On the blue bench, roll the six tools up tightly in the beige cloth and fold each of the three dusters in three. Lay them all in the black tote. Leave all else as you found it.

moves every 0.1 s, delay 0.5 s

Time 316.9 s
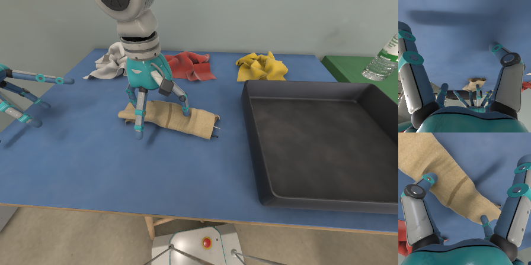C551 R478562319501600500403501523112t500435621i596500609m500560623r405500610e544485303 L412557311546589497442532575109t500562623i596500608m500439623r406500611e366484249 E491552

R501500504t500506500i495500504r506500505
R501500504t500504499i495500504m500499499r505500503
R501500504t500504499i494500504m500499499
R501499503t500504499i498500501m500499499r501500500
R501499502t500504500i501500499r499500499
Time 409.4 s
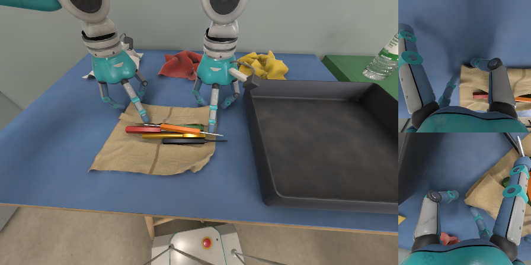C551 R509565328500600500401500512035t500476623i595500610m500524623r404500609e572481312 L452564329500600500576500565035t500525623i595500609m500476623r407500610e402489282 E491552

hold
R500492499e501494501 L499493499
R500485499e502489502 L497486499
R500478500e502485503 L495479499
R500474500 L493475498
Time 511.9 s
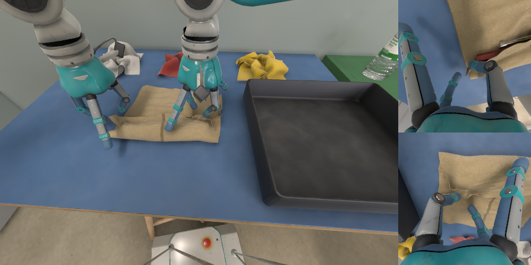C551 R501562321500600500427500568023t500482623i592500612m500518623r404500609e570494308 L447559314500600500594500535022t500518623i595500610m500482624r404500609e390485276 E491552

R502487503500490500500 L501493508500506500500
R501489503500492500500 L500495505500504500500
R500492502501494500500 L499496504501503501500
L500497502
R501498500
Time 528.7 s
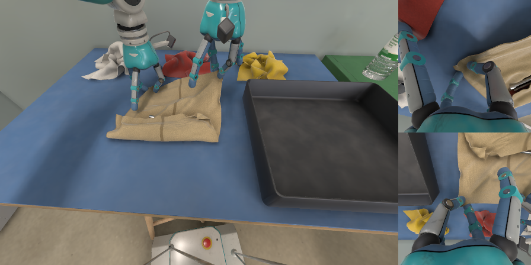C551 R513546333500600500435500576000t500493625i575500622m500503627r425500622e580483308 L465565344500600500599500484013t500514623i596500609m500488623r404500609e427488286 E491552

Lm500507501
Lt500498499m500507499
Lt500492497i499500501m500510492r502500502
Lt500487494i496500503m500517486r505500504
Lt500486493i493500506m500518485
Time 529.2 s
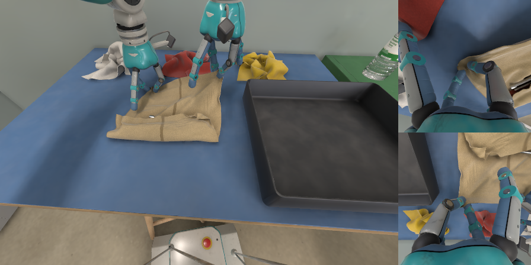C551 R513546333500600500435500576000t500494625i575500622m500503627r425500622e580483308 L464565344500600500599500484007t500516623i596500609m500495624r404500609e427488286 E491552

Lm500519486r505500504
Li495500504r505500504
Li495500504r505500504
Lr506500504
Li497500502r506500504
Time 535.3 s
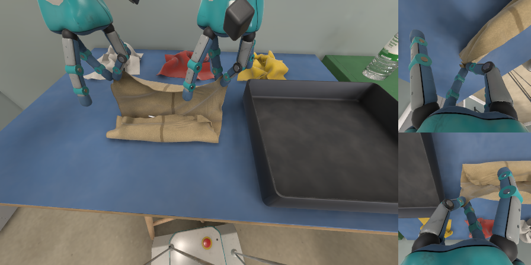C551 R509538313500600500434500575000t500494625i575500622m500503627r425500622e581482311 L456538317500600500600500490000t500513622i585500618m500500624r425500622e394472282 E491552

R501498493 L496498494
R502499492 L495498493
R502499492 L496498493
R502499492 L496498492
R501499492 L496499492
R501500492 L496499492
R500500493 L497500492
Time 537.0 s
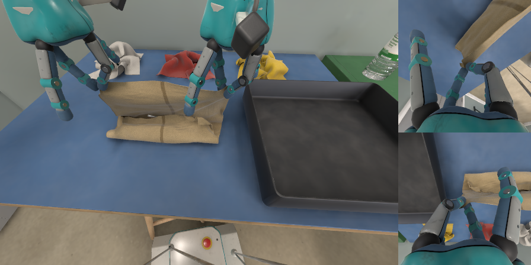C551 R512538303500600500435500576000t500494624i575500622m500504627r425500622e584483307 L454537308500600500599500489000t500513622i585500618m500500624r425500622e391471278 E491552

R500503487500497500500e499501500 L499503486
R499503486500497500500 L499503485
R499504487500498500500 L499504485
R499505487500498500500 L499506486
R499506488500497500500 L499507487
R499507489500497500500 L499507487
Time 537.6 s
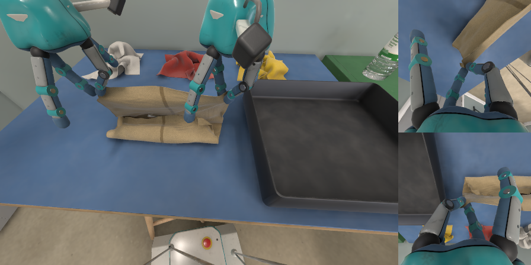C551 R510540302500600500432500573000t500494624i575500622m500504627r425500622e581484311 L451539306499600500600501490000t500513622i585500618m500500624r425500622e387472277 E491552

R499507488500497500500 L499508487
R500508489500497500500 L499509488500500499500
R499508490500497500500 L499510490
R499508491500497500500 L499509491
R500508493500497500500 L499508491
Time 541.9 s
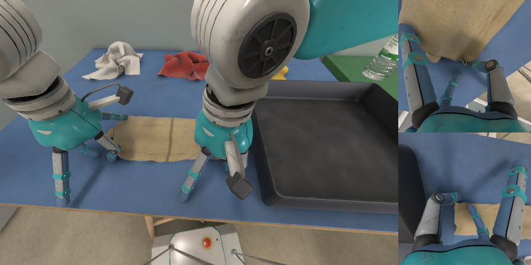C551 R510565285500600500424500565025t500481623i593500612m500519622r407500611e579499302 L452564288500600500598500479025t500520623i595500610m500481623r407500611e386487271 E491552

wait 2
R500499497 L499499497r498500498
R500500493 L498499495
R500500490 L496498492r498500498
R500498488 L495497490r498500498
R500494490 L494495492
R500490493 L494492495
R500487496 L494491497
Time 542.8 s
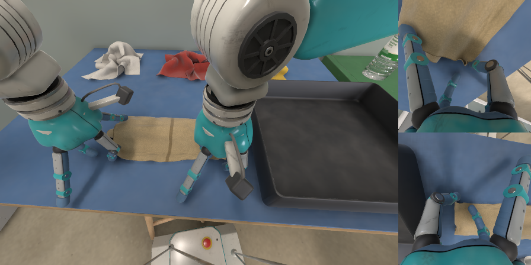C551 R510565284500600500424500565025t500481623i596500609m500519623r404500608e578500301 L452564288500600500598500479026t500520623i593500611m500480623r408500612e386487270 E491552

R500487498 L493490497r496500497
R500487498 L493490497
R500488498 L495492497
R500491499 L496494498r497500497
R500493499 L497495499r497500497
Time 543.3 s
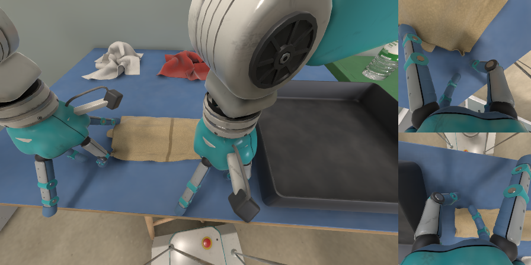C551 R510562280500600500424500565025t500481623i596500609m500519623r404500608e578500302 L449561284500600500598500479026t500520623i593500611m500480623r410500614e382485268 E491552

Lr497500497
L500498499
hold
hold
R499497501500498500500t500496500m500505500 L497497501500496500500t500504500m500496501
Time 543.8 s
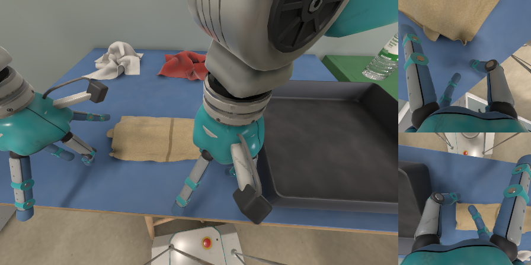C551 R510557279500600500424500565025t500481623i596500609m500519623r404500608e577497303 L446558283500600500598500479026t500520623i593500611m500480623r407500611e379482266 E491552

R497494502500495500500t500487500m500513500 L494496502500491500500t500513500m500487501
R495491504500492500500t500480500m500521500 L492495503500486500500t500520500m500479500
R493489506500490500500t500475500m500526500 L491494505500483500500t500525500m500474500
R493488506500490500500t500474500m500528500 L489493506500481500500t500526499m500472499e494493495
R493488506500490500500t500479500m500522500 L489492505500481500500t500523499m500476499
R492489507500491500500m500514499 L489492505500482500500m500484499
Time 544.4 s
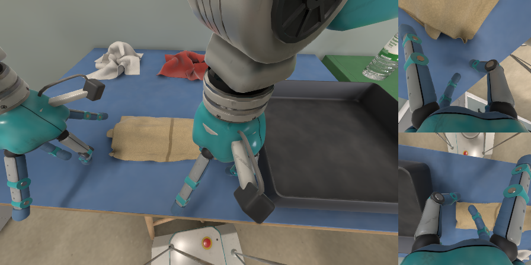C551 R510556280500600500423500564029t500479623i596500609m500521623r404500608e577496303 L445557284500600500599500483030t500522623i593500611m500479623r407500611e378481265 E491552

R492490508500491500500 L488493505499482500500t500507500
R492492507500490500500 L488494506500481500500
R492494506500490500500 L488494506500481500500
R493495504500490500500 L488494506500481500500
R494496504500489501500 L488495506500481500500
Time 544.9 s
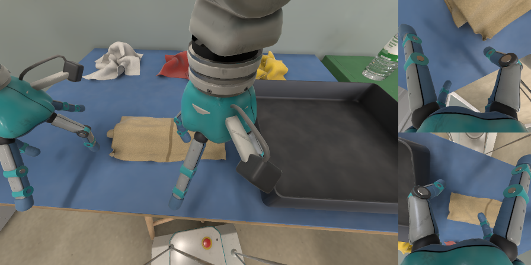C551 R505550284500600500412500547101t500443623i596500609m500556624r404500608e573491306 L439554287500600500598500520105t500560623i593500611m500441623r407500611e374479262 E491552

R495497504500489501500e496492503 L489497505499482499500
R495498504500490500500 L490497505498483497500
R494498505500490500500 L490497506497482495500
R493497505500490500500 L490498505497482495500
R493497505500490500500 L490499505497483495500
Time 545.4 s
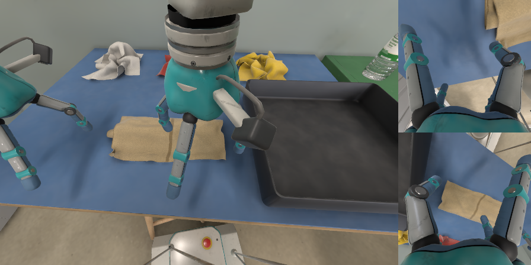C551 R502548287500600500405500531105t500441623i596500609m500559623r404500608e570488307 L432551290500600500586500551110t500562623i593500611m500439623r407500611e371477258 E491552

R492497505500489500500 L489500505497483495500
R492498506500489500500 L489499506497482496500
R492498506500490500500 L489500506497482496500
R493497505500490500500 L489500506497482495500
R493497505500489500500 L489500505497482495500
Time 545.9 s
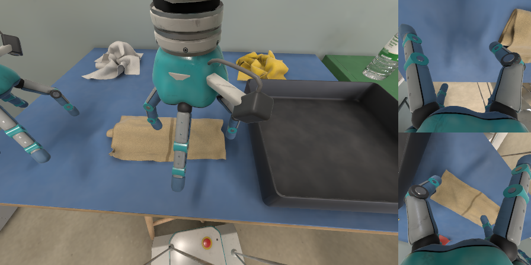C551 R498546290500600500401500512105t500441623i596500609m500559623r404500608e567484308 L427550293508600496564498577110t500562623i593500611m500438623r407500611e367476253 E491552

R494498504500489500500 L489499505497482495500e496497493
R495499504500490500500 L489499505498482496500
R495499504500490500500 L492500504498483496500
R494498504500489500500 L493500503497483495500
R493498505500489501500 L494500503495483495500
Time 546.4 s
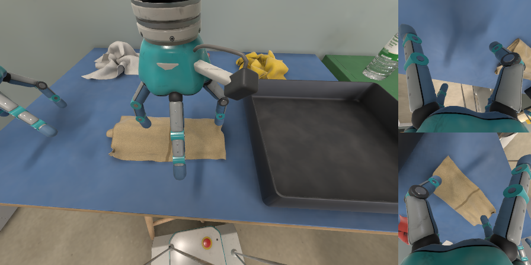C551 R491546296500600500401500490105t500441623i596500609m500559623r404500608e560483311 L418552298519598495533498595110t500562623i593500611m500438623r407500611e363477249 E491552

R492499507500490501500 L494501504494483496500
R491500507500490500500 L495503505494483496500
R491500507500490500500 L495504505493483496500
R491501507500490500500 L495504504493483496500
R492501507500490500500 L496505504493483496500
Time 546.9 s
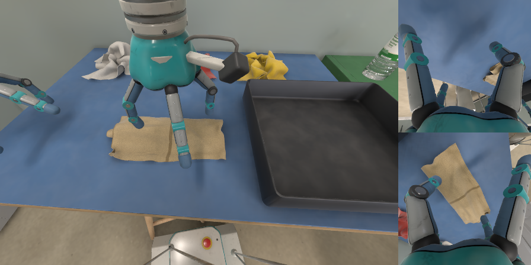C551 R490546297500600500404500470105t500441623i596500609m500559623r404500608e560481308 L416551300529596498500502600110t500562623i593500611m500438623r407500611e363476244 E491552

R493501506500489500500 L497505504493483496500
R493501505501489500500 L497504503493484497500
R494500505501491501500 L498503503494485497500
R495500505500492501500 L499502502494487497500
R495500503500493500500 L499502501496490497500
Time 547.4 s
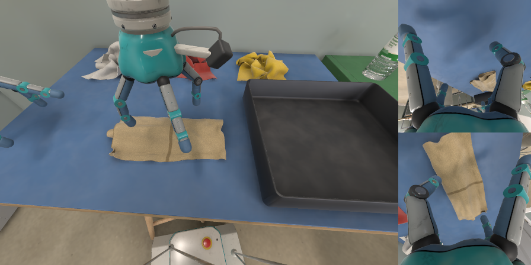C551 R486546301500600500412500453105t500441623i596500609m500559623r404500608e556480308 L413554302538593496469516594110t500562623i593500611m500438623r407500611e363479244 E491552

R496500502500495500500 L499501501497492498500
L499500500
hold
hold
Rt500499500i499500500m500501500r501500501
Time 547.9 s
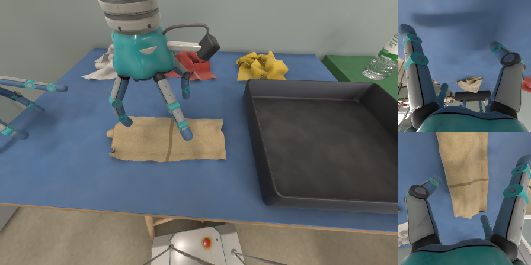C551 R482548304500600500422500437105t500441623i596500609m500559623r404500608e552480307 L412556304545589496446530578110t500562623i593500611m500438623r407500611e364481244 E491552

Rt500496501i494500505m500504501r506500506
Rt500491501i486500510m500509501r514500511
Rt500489500i482500511m500511500r520500513
Rt500491499i484500508m500509499r518500510
Ri491500504r512500506
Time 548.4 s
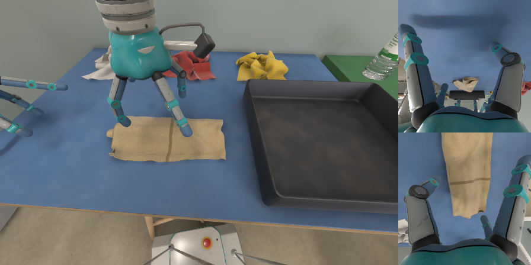C551 R481548305500600500424500435105t500441623i595500610m500559623r404500608e552480307 L412557305546589497442532575110t500562623i593500611m500438623r407500611e364482244 E491552

Ri498500500m500502500
Ri502500498m500501500
Ri503500497
R500500500t500505500i499500497m500494500r506500500
R500503501
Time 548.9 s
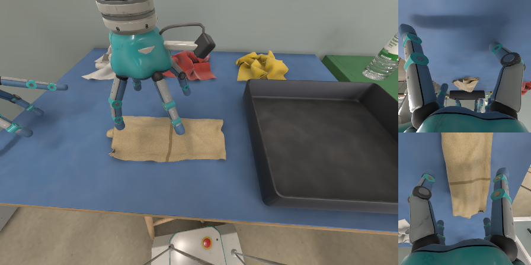C551 R482548305500600500424500435126t500428623i570500626m500572623r426500623e552480307 L412557305546589497442532575110t500562623i593500611m500438623r407500611e364482244 E491552

R500507501t500505500m500495500
R500510502t500504500i498500499m500496500r504500500
R500512502t500504500i497500500r503500500
R500514502t500501501i497500501m500496501r503500501
R500514501t500506502i489500502m500488502r511500502
R500513501t500500501i498500500m500497500r502500500
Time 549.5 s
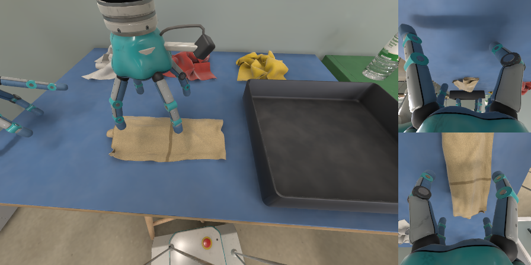C551 R482549305500600500424500435122t500432623i567500624m500567623r433500624e552481306 L412557305546589497442532575110t500562623i593500611m500438623r407500611e364482244 E491552

R500513501t500506501i490500501m500490501r510500501
R500513500t500499499i501500499m500502499r499500499
R500512500t500498499i504500499m500506499r495500499
R500511500t500497498
R500509499i505500499r495500499
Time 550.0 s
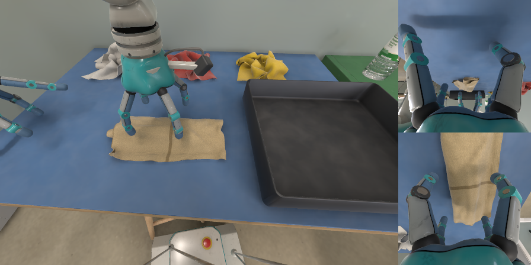C551 R482557307500600500424500435108t500438625i560500625m500559625r440500625e551486305 L412557305546589497442532575110t500562623i593500611m500438623r407500611e364482244 E491552

R500507499
hold
R500500499
hold
hold
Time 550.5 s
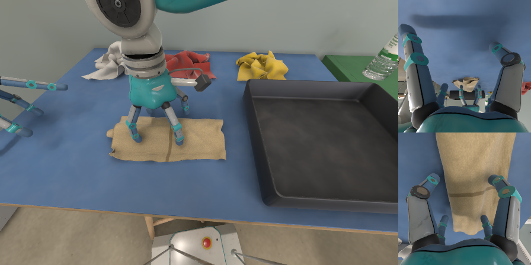C551 R482564307500600500424500435112t500437623i562500624m500562624r437500624e550490303 L412557305546589497442532575110t500562623i593500611m500438623r407500611e364482244 E491552

hold
Rt500511500i492500500m500492500r508500500
Rt500515500i489500500m500489500r511500500
Ri489500500m500489500r511500500
Rt500506500i490500500m500490500r510500500
Ri495500500m500496500r504500500
Rt500502500i495500500m500496500r504500500
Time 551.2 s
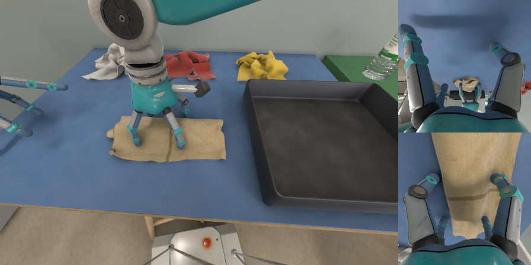C551 R482566307500600500424500435110t500439623i562500623m500562623r438500623e550490303 L412557305546589497442532575110t500562623i593500611m500438623r407500611e364482244 E491552

Rt500496500i495500500m500495500r505500500
Rt500505501i483500499m500483499r517500499
Rt500514499i473500496m500473496r526500496
Rt500518498i472500494m500472494r527500494
Rt500514498i481500496m500482496r517500496
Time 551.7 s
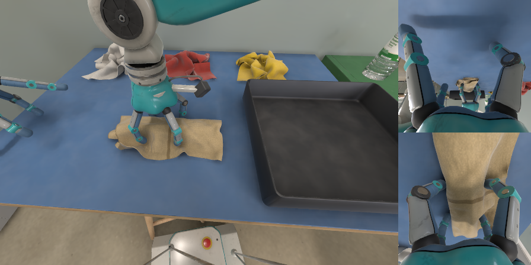C551 R482566307500600500424500435088t500450623i551500623m500551623r450500623e550490303 L412557305546589497442532575110t500562623i593500611m500438623r407500611e364482244 E491552

R501501499t500507500i491500500m500495500r504500500
Rt500503500i499500501m500503501r495500501
R501503499
R501503499r497500501
Ri497500500
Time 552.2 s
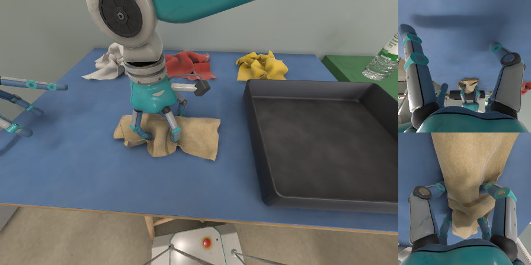C551 R481565307500600500424500435067t500454623i538500622m500534622r468500621e550490303 L412557305546589497442532575110t500562623i593500611m500438623r407500611e364482244 E491552

hold
R500501499
hold
hold
R501500498
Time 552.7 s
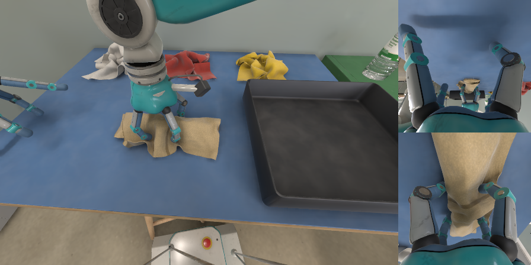C551 R482566307500600500424500435071t500454623i540500623m500538623r463500623e550490303 L412557305546589497442532575110t500562623i593500611m500438623r407500611e364482244 E491552

hold
hold
hold
hold
hold
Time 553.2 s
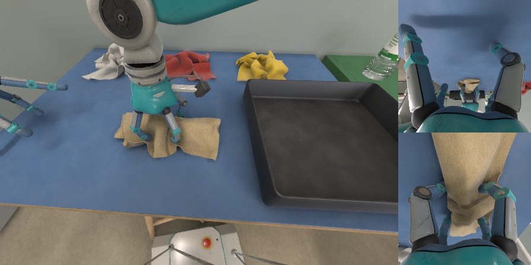C551 R482566307500600500424500435071t500454623i540500623m500538623r463500623e550490303 L412557305546589497442532575110t500562623i593500611m500438623r407500611e364482244 E491552

hold
hold
hold
hold
hold
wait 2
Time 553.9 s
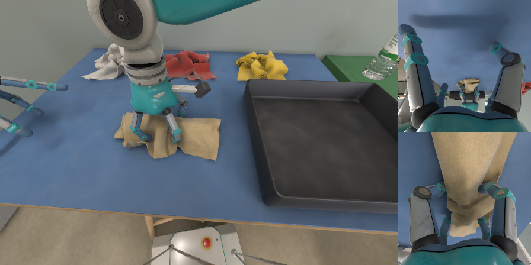C551 R482566307500600500424500435071t500454623i540500623m500538623r463500623e550490303 L412557305546589497442532575110t500562623i593500611m500438623r407500611e364482244 E491552

hold
hold
hold
hold
hold
hold
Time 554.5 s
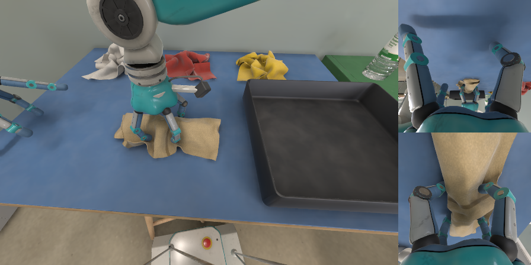C551 R482566307500600500424500435071t500454623i540500623m500538623r463500623e550490303 L412557305546589497442532575110t500562623i593500611m500438623r407500611e364482244 E491552

hold
hold
hold
hold
hold
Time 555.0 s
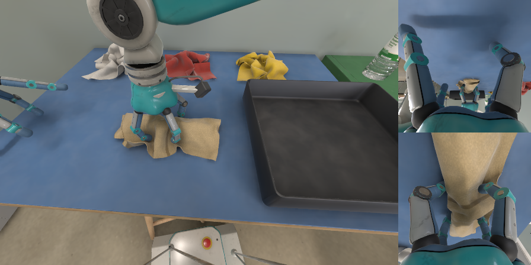C551 R482566307500600500424500435071t500454623i540500623m500538623r463500623e550490303 L412557305546589497442532575110t500562623i593500611m500438623r407500611e364482244 E491552

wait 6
R500500500
hold
hold
hold
hold
hold
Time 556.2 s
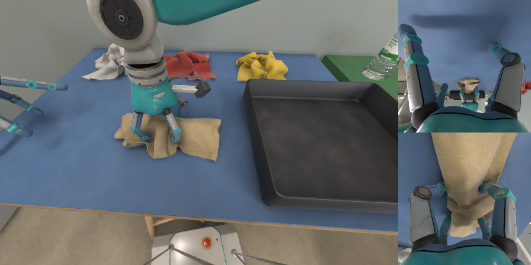C551 R482566307500600500424500435071t500454623i540500623m500538623r463500623e550490303 L412557305546589497442532575110t500562623i593500611m500438623r407500611e364482244 E491552

hold
hold
hold
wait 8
R500498499
R500496499
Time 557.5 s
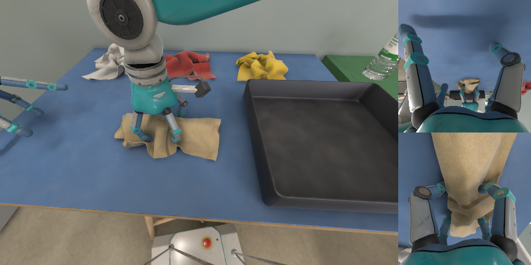C551 R482566307500600500424500435071t500454623i540500623m500538623r463500623e550490303 L412557305546589497442532575110t500562623i593500611m500438623r407500611e364482244 E491552

R500494500e500494502
R500492500
R500491499
R500491499
R500491499t500501500i499500500m500499500
R500491499
R500493499t500496500i511500500m500511500r489500500
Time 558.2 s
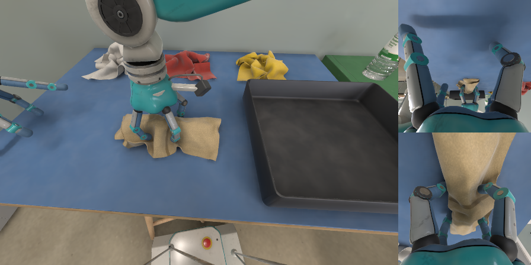C551 R482564307500600500424500435069t500455623i538500623m500537623r463500623e550488304 L412557305546589497442532575110t500562623i593500611m500438623r407500611e364481244 E491552

R500495499
Rt500496500
Ri504500500m500504500
hold
hold
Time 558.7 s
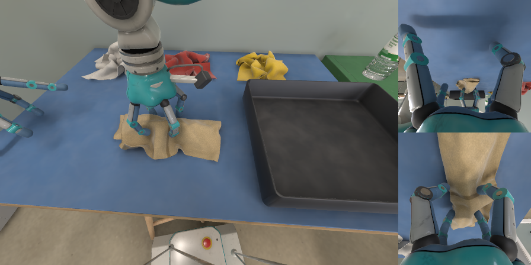C551 R482560307500600500424500435067t500457623i537500623m500537623r463500623e551486305 L412557305546589497442532575110t500562623i593500611m500438623r407500611e364482244 E491552

hold
hold
hold
hold
hold
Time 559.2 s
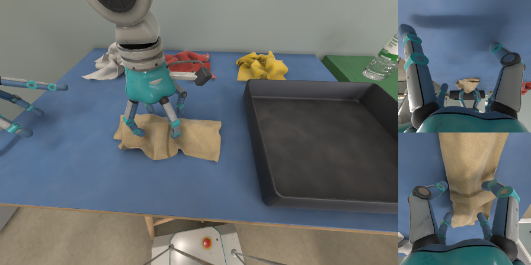C551 R482560307500600500424500435081t500453623i547500623m500547623r453500623e551486305 L412557305546589497442532575110t500562623i593500611m500438623r407500611e364482244 E491552

R501496500t500504500i496500500m500495500r504500500
R501493500t500512500i488500500m500488500r512500500
R501489499t500512500i488500500m500488500
R502487499t500512500i488500500m500488500r512500500
R503486499t500512500i488500500m500488500r512500500
R504487499t500512500i488500500m500488500r512500500
R507488499500501500500t500506500i491500500
R509490499500504500500t500505498i493500498m500493498r508500498
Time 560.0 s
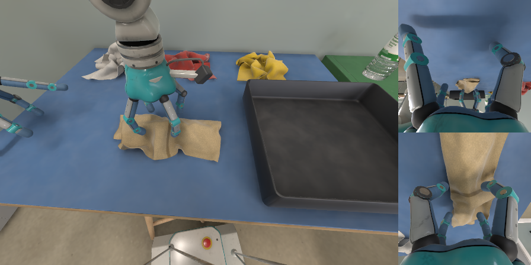C551 R482558307500600500424500435068t500460623i541500623m500541623r459500623e551485305 L412557305546589497442532575110t500562623i593500611m500438623r407500611e364482244 E491552

R511493499500508500500t500503500i497500500m500497500r504500500
R512496499500511500500t500504499i495500499m500496499r505500498
R513497499500511500500t500508497i488500496m500489496r512500495
R513497499500510499500t500501500i498500500m500499500r502500500
R512497499500509499500t500505498i492500497m500492497r508500497
